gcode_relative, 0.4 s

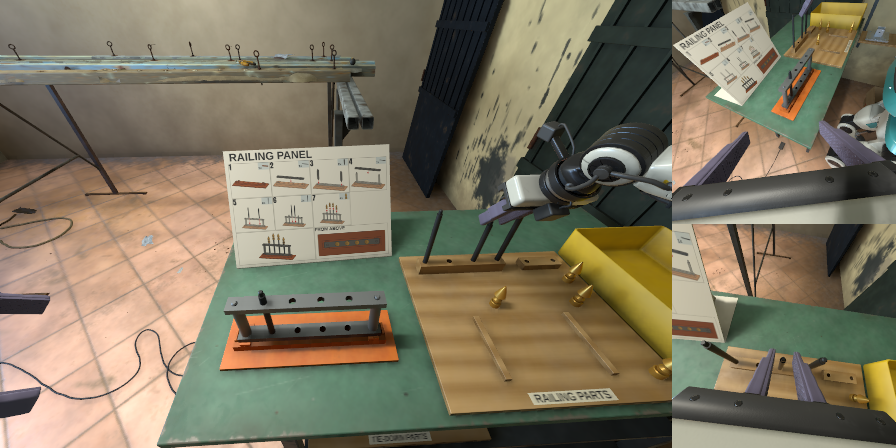R 608 -354 177, 57 3 -82, 4 -100 0, 32. L 303 351 231, 43 -56 -71, -80 -61 0, 128. Base. Camera 156 -1 525, 78 -1 -63, -1 -100 0

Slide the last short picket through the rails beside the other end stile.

T1 G91 G1 X5.6 Y0.1 Z-17.5
